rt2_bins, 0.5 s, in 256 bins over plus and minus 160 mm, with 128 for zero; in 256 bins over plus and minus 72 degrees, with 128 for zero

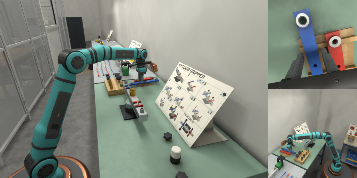R 883 105 41, 0 0 -100, 34 94 0, 42. Camera 89 -813 513, 56 72 -41, 78 -62 -2

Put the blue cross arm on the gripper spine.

0 128 128 127 129 128 128 251
